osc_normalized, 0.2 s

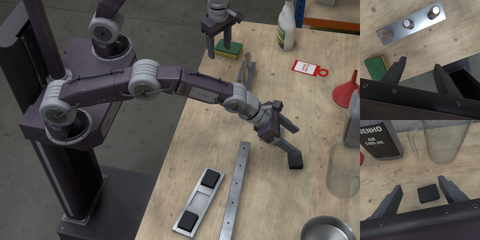R 746 -51 95, 69 13 -72, 19 -98 0, 78. L 445 226 166, 0 0 -100, -58 -81 0, 59. Camera 759 -1033 1321, -23 61 -76, 96 28 -7

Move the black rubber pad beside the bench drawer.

[0.059, -0.053, -0.144, 0.006, -0.011, 0.069, -0.41, 0.000, -0.003, 0.001, 0.000, 0.000, 0.000, -0.08]
